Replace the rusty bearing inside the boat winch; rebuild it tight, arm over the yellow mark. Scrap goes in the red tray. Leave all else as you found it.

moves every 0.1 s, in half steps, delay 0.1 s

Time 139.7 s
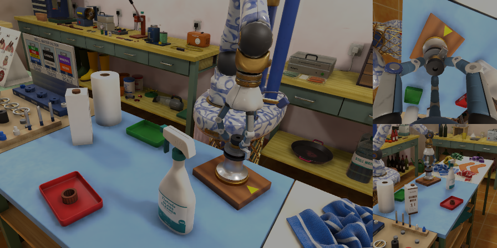C528 R537587403500600500432500426046t500469646i527515646m473516647e542487475

R500500500497396501500
R499498502500396500500
R499500502502394501500
R500500500500394500500
R500500500500394500500
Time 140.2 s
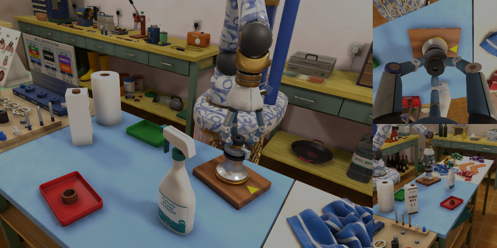C528 R537587403500600500524500403046t500469646i527515646m473516647e539487475

R500500500499394502500e496502500
R500500500500394500500
R500498500500396500500
R498498499500396500500
R500500500499394502500
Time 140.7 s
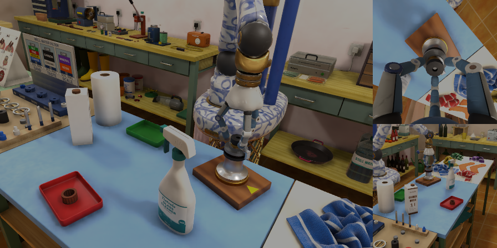C528 R537587403500600500597500475046t500469646i527515646m473516647e536487475

R500500500497394501500
R500500500500394500500
R500500500500396500500
R500500500500396500500
R501498503500394500500
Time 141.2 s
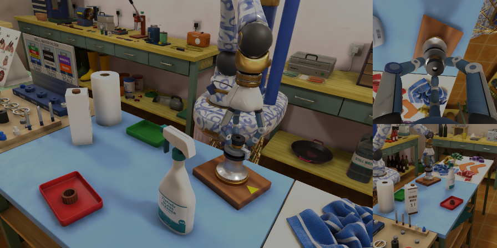C528 R537587403500600500574500567046t500469646i527515646m473516647e531488475

R500498500499394502500
R500500500497394501500
R500500500498418499500
R500500500500460500500
hold
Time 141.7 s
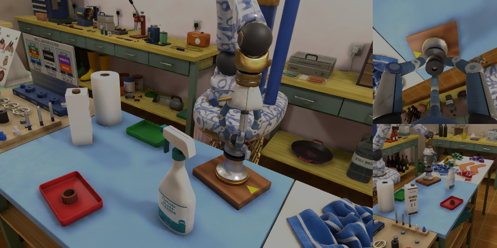C528 R537587403500600500507500600046t500469646i527515646m473516647e527489476

hold
hold
R499498502t500504500i496498500m504497500
hold
R500500500500502500500t500504500i496498500m504498500
R500500500t500504500i496498500m505498500
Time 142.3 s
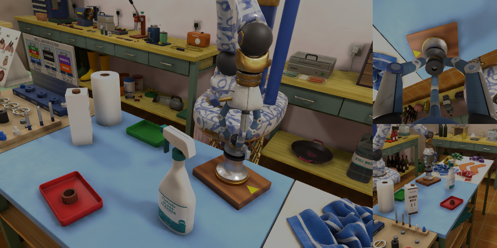C528 R537587403500600500507500600039t500472646i524514646m476513647e528489476

R500500500500504500500t500504500i496498500m505498500
R500500500500512500500t500499500i496498500m501500500
R500500500501546498500t500506498i493495497m508495496
R500500500501582498500t500519492i477487487m524485486
R500500500500600500500t500530484i466481475m535479474
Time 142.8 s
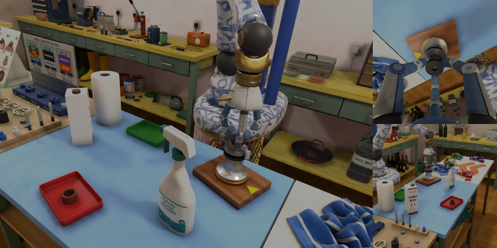C528 R537587403500600500523500597035t500473646i522512647m479513647e528489476

R500500500500606500500t500533480i461479469m539476468
R499498502500606500500t500532481m538477469
R499498502503606499500m537476469
R499498502503606499500
R499498502500606500500
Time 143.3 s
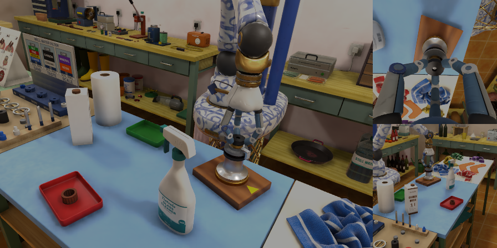C528 R537587403500600500596500527031t500476645i520511645m480512646e534488475

R499498502500604500500
R499498502501604498500
R499498502503606499500
R499498502502606501500
R499498502500606500500
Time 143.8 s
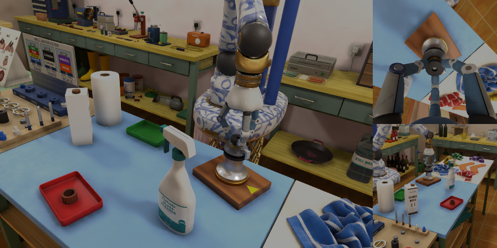C528 R537587403500600500576500435031t500477645i520512646m480513646e538487475

R499498502500606500500
R499498502501604498500
R499498502501604498500
R499498502501606498500
R499498502501606498500
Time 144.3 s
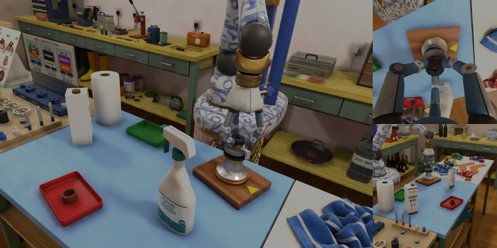C528 R537587403500600500489500401031t500477645i520512646m480513646e541487475

R499498502500606500500
R499498502500606500500
R499498502501604498500
R499498502501604498500
R499498502500606500500
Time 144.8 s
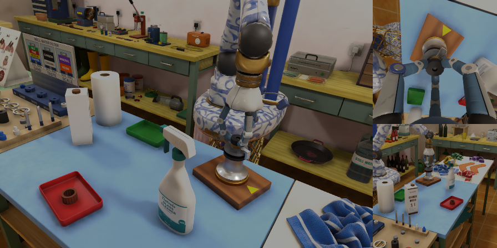C528 R537587403500600500411500454031t500476645i520511646m481513646e544487475

R499498502500606500500
R499498502501606498500
R499498502501606498500i461480469m536475469
R499498502500606500500
R499500502500604500500
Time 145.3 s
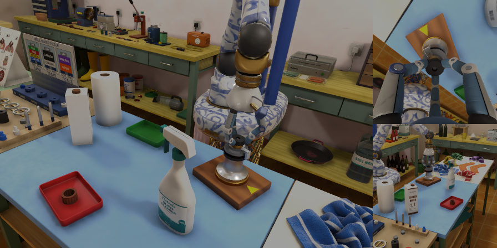C528 R537587403500600500413500549031t500476645i520512645m480512646e547487475

R499500502500604500500
R499498502500606500500
R499498502500606500500
R499500502500598500500
R500498500500562500500
